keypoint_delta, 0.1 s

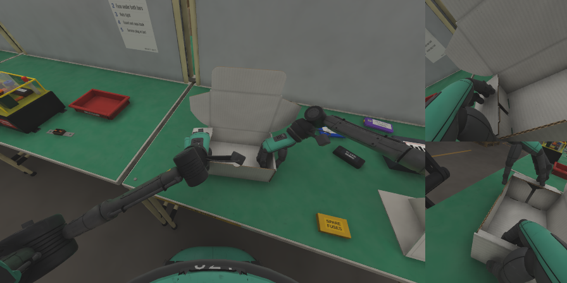R 201 503 293, -3 93 -36, -99 1 12, 3, tips 17 37 123, 18 55 124, 4 55 124, -12 55 121, -28 55 109. L -21 450 322, 7 97 25, 6 24 -97, 96, tips 15 6 125, 20 -105 124, 3 -108 124, -13 -100 122, -28 -98 106. Base. Head 0 46. Camera 530, 0 77 64, 100 0 0

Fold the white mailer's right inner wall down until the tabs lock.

R504521509491493485500493485t504535481i502482491m500493496r501495498l501499499 L502516510496494496500516471t500500500i502512503m501517502r500500500l500498500 B500500500 E500500
